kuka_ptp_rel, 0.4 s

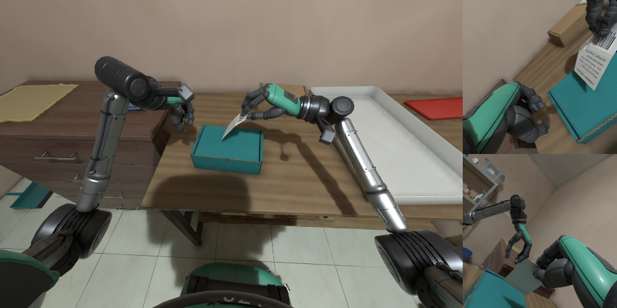R joints 39 23 -21 97 109 -60 -60, 513 6 1012, 11 80 -58, 8 58 81, 0, tips 15 42 124, 18 52 125, 4 52 124, -12 47 120, -27 50 109. L joints 36 27 -12 124 29 -103 19, 506 189 963, 4 0 -100, -99 15 -4, 25, tips 15 -28 124, 21 -67 126, 4 -68 125, -12 -69 122, -27 -71 109. Torso joints 224. Base. Head 6 41. Camera 147 8 1270, 64 7 -76, 10 -100 -1

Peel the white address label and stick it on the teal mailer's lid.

R: PTP_REL {A1 -1.01, A2 -4.39, A3 -2.83, A4 -3.85, A5 -1.45, A6 0.83, A7 -4.58}
R: SET_middle({middle_x 0.3, middle_y 1.2, middle_z 0.5})
L: PTP_REL {A1 0.07, A2 -0.04, A3 -0.10, A4 -0.03, A5 -0.06, A6 -0.03, A7 0.04}
L: GRIP(27.2)
